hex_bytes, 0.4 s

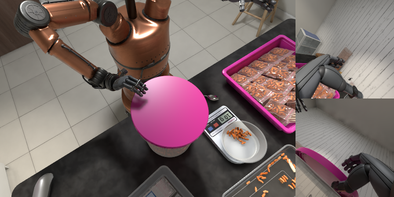R -66 570 351, 81 30 -50, 25 -95 -17, 44, tips 13 7 104, 18 65 105, 4 62 105, -11 63 102. L 316 416 559, 16 3 -99, -99 0 -16, 81, tips 13 10 103, 18 -89 104, 3 -89 105, -11 -90 102. Camera 866, -8 87 49, 100 9 0

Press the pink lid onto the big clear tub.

7FA7EF6C68B58008006DB7F78187FF8017EE801800800800800800800800800800800800800000800800800800800800800800800800800800
